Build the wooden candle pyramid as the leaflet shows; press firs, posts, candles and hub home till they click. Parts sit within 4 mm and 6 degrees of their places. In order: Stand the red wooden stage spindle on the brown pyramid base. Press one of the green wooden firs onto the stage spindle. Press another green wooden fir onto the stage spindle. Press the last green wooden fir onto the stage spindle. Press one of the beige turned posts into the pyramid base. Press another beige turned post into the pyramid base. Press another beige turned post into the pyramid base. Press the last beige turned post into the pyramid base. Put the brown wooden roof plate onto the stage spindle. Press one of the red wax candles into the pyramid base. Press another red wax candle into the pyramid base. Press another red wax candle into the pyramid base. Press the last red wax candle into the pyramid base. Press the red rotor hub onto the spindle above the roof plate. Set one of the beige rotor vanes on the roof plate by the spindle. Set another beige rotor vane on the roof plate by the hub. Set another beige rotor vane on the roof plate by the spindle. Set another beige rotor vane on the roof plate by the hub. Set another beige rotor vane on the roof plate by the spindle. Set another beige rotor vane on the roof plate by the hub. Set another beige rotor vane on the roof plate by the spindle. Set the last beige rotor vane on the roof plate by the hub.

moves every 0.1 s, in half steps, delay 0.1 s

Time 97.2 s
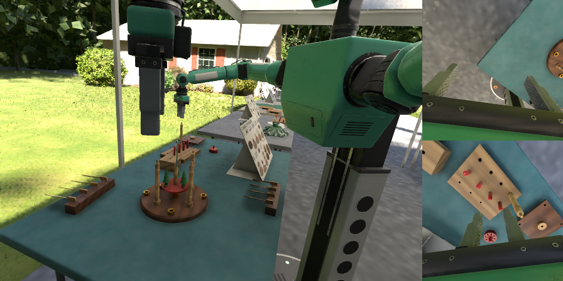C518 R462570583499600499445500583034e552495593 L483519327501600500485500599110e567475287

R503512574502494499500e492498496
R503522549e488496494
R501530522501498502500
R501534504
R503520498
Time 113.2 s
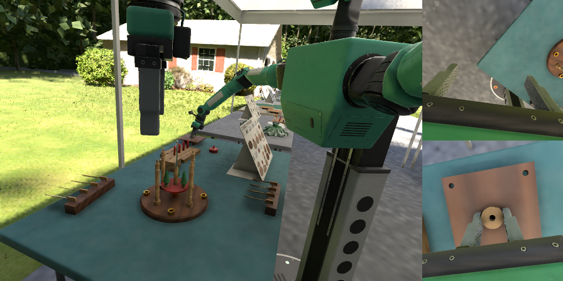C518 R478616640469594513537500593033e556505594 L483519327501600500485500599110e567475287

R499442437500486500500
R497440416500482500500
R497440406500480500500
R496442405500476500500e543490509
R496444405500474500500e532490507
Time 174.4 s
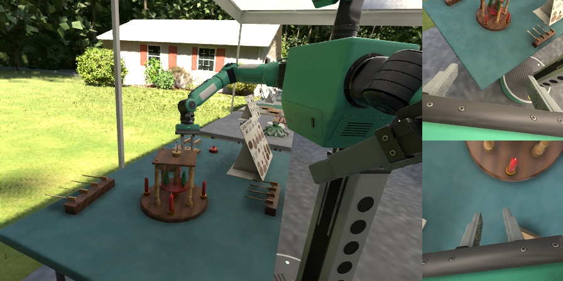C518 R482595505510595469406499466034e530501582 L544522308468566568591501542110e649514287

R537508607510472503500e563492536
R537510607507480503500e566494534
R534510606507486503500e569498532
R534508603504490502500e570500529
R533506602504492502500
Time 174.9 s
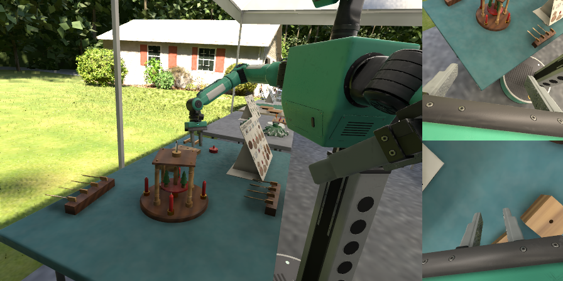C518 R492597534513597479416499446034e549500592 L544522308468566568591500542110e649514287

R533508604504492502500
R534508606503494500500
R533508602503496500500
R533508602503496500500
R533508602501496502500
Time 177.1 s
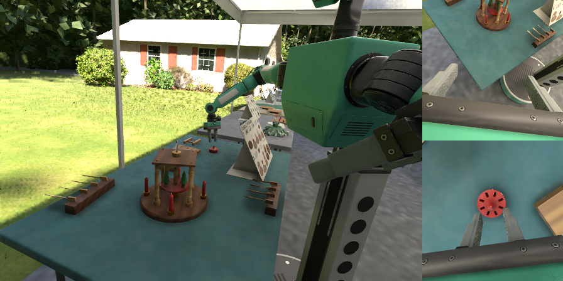C518 R515611602513598483421500439034e579500599 L544522308468567568591501542110e649514287

hold
hold
hold
R509512496
R514526492502498499500
R513534491
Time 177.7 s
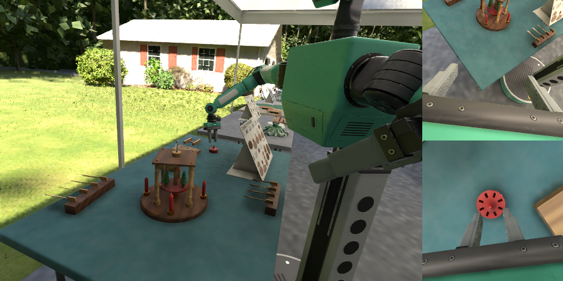C518 R515613601513598483421500439034e578500599 L544522308468566568591501542110e649514286

R508534494
R507528495
R507520495
R505510497
R502502499
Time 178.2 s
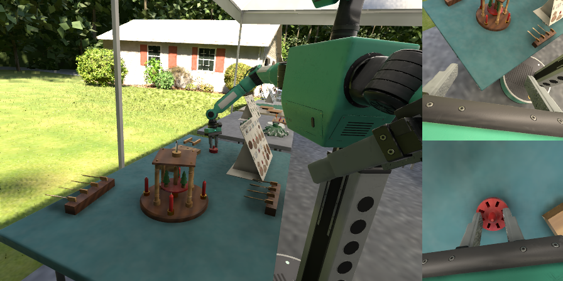C518 R517621599514598484422501438034e573501599 L544522308468567568591501542110e649514286

hold
R501498502500500500466
hold
hold
hold
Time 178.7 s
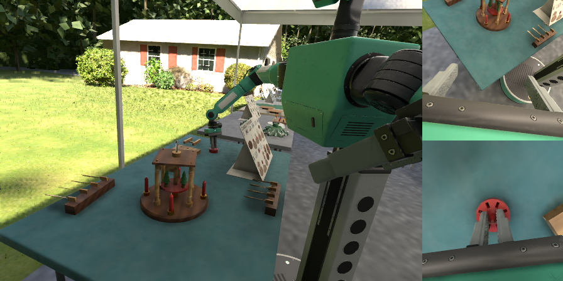C518 R517621599514598484422501438013e572501599 L544522308468566568591501542110e649514287

hold
hold
R502484499
R500466497
R496456483500498500500e526490506
R490452465500494500500e521490505
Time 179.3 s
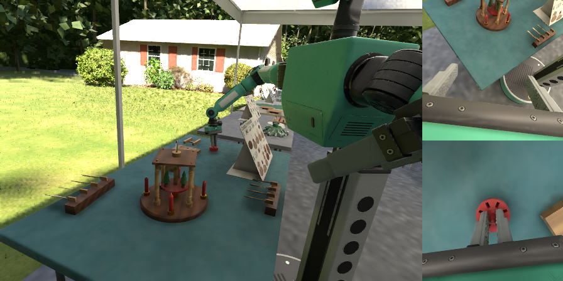C518 R517617599513598484422500438012e576500599 L544522308468567568591501542110e649514287

R484450440500486500500e514492502
R480448423500482500500
R476448414500478500500
R477450413500474500500
R477450413498472501500
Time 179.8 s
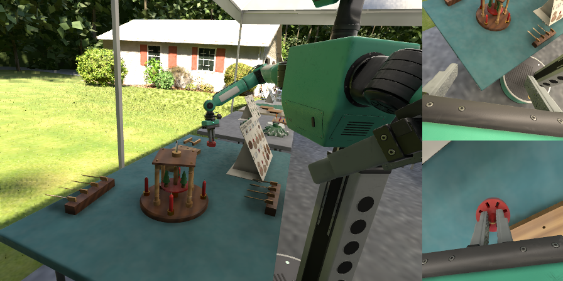C518 R511603580516598487433501426012e579498599 L544522308468567568591500542110e649513286

R477450413498470501500
R476450411499468498500
R476450411499466498500
R479450412500462500500
R480450413500460500500
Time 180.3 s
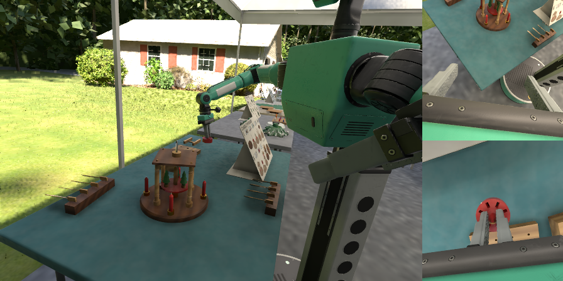C518 R504590556519598492458501409012e571499598 L544522308468567568591500542110e649513287

R480450413500460500500
R479450412497458500500
R479452412497458500500
R478452410500458500500
R478456410500460500500e414490465 Le500500500
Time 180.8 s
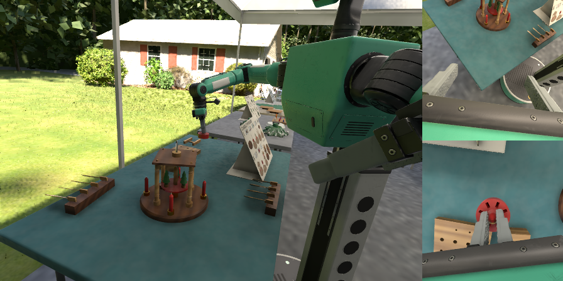C518 R498577532521598499496500400012e554500594 L544522308468567568591501542110e649513287

R478456410500464500500
R479458409500468500500
R478460407499470498500
R475462407499472498500e413486439 Le499496498
R475464407498476501500e418484436
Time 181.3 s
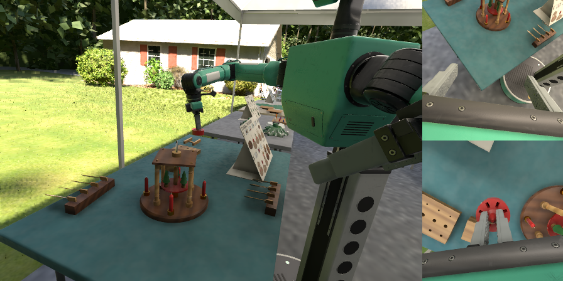C518 R491565507521598506528500404012e531498582 L544522308468566568591501542110e649513287

R475464407498480501500e422486432
R477466406500482500500e423484422
R474470405500484500500
R474470405498486501500
R474470405498488501500
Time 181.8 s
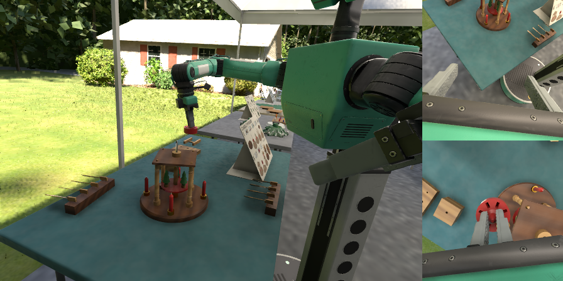C518 R484557480519598510545500411012e509494562 L544522308468566568591500542110e649514287

R475474407500490500500
R475476407500492500500e449484408
R475478410498494501500e458484414
R480486423498496501500e467494423
R485500444e477504440
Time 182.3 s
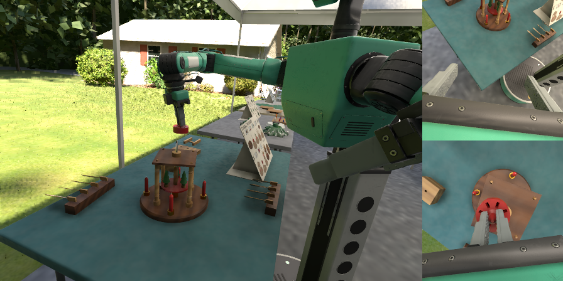C518 R476550455518598511552500415012e495490538 L544523307468566568591500542110e649513287

R492514471
R499524491
R501516502
hold
hold
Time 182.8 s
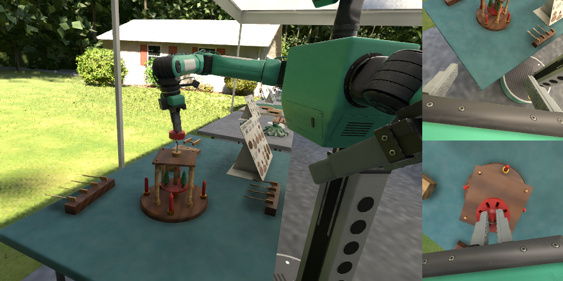C518 R474554449518598511552500415012e492492530 L544522308468566568591501542110e649513287

hold
hold
hold
R503498505
hold
hold
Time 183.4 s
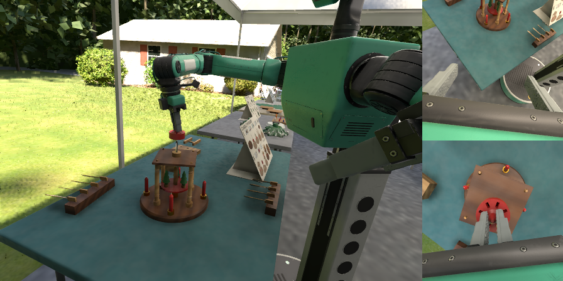C518 R475554449518598511552500415012e492492530 L544522308468566568591500542110e649513287

R501498504
hold
R502500503
R503506500
R503512500
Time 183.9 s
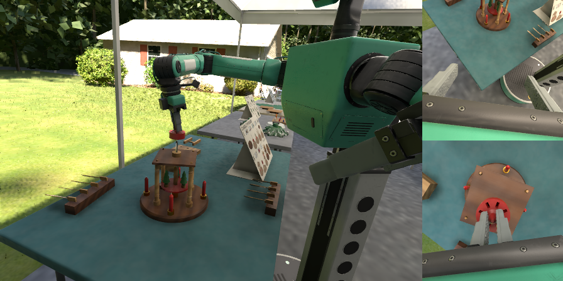C518 R475554449518598511552500415012e492492531 L544522308468566568591500542110e649513287

R503512500
R501510502
R501508502
R502508503
R502508503
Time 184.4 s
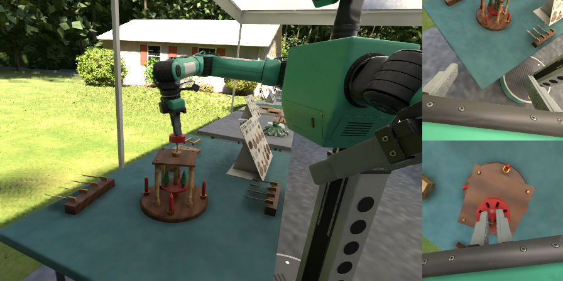C518 R475557449518598511552500415012e492494530 L544522308468566568591500542110e649513287

R501508502
R501504502
hold
hold
R502506503
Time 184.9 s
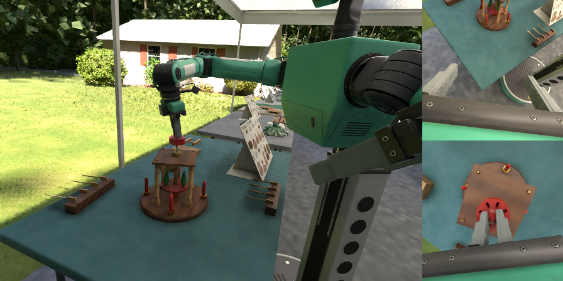C518 R475559449518598511552500415012e492495530 L544522308468566568591500542110e649513287

R502514503
R502518503
R504518502
R505524504
R503530505500500500500e499510498
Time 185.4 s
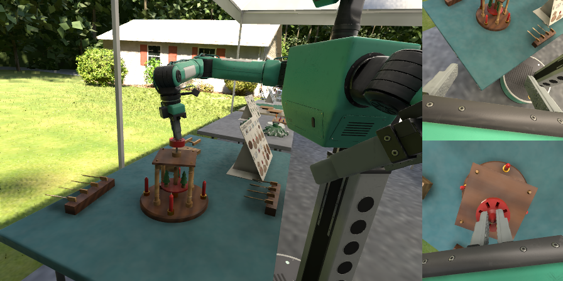C518 R475561449518598511552500415012e492496530 L544522308468566568591501542110e649513287

R502530506e499508498
hold
R502522506
R502512506
R503502505
